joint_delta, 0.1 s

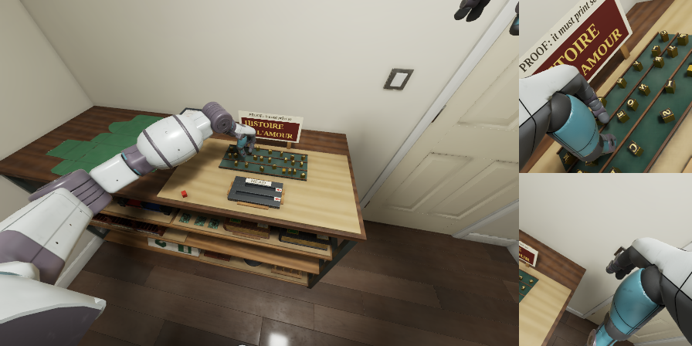R joints 113 56 -55 108 -102 105 -134, 631 -289 583, 0 0 -100, 100 0 0, 119, tips 21 -14 152, 30 130 154, 6 130 155. L joints 64 45 -52 97 54 -63 16, 772 203 75, 0 -1 -100, -90 43 0, 10, tips 21 -37 153, 24 -79 155, 8 -54 93. Torso joints 531. Base. Head 12 47. Camera 153 16 626, 66 14 -74, 20 -98 0

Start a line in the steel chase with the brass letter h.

R500500500500500500501500 L500509503500516504482501t500500500i500500500m500500500 B500500500
